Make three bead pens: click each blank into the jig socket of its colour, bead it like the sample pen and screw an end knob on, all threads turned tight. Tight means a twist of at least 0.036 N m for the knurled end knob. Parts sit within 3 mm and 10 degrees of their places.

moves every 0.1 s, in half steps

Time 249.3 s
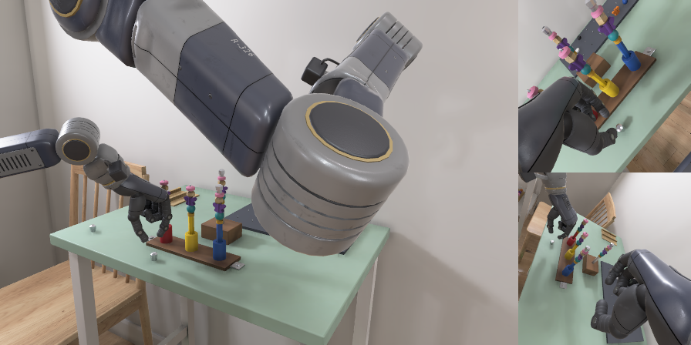C514 R514536406489598514437483576014t517527606i517567608m506544574r490540566l479539559e510516316 L445583430502600501426503433008t515470623i516437624m507457573r490460565l479460559e349550399

L492524500t500500501i500499500m500500501r500500501l500500501
Lt500494499i500505499m500500499r500500498l500500499
Lt499505501i499495502m500500501r500500501l500500501
hold
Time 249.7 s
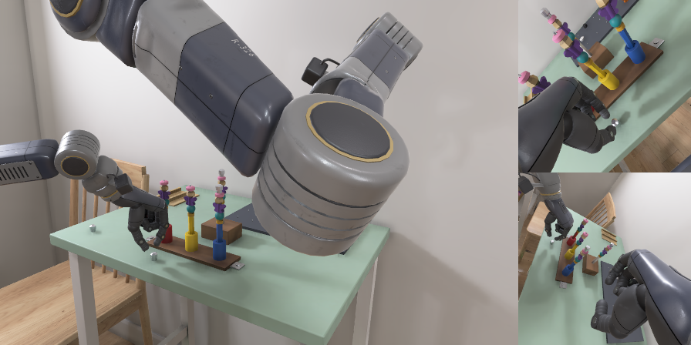C514 R514536406489598514437483576014t517527606i517567608m506544574r490540566l479539559e510516316 L445586430503600502431504428004t515467623i516439624m507457573r490460565l479460559e348550399

L501506502
L503518505
L502526506
L499528502
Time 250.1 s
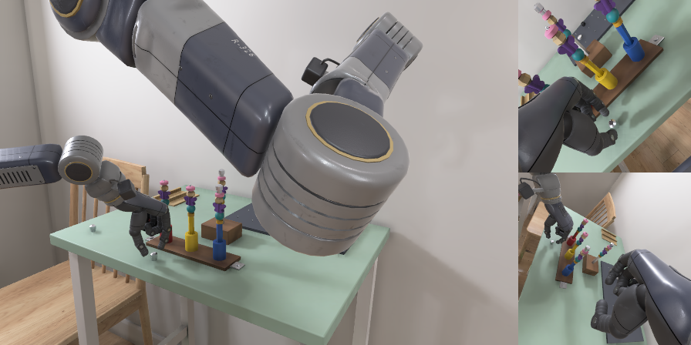C514 R514536406489598514437483576014t517527606i517567608m506544574r490540566l479539559e510516316 L445589431502600502431503428012t515472624i515434626m507457574r490460566l479460560e348550399

L498520499
L498508499
hold
hold
Lt500495500i500505500
